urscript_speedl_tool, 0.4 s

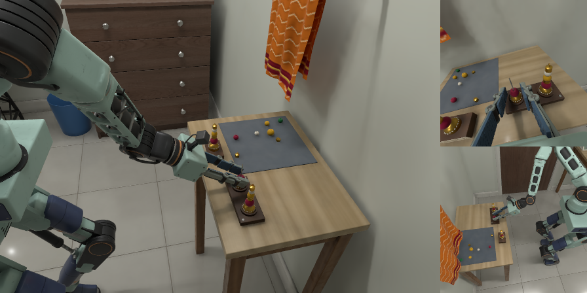R 72 594 580, 82 54 18, 23 -2 -97, 36. Base. Camera 653, 3 65 76, 100 -5 0

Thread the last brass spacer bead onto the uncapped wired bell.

speedl(in_tool([0.023, -0.024, -0.111, -0.10, -0.04, 0.09]), a=5)
rq_move(201)
set_base([0.000, 0.000, 0.000])
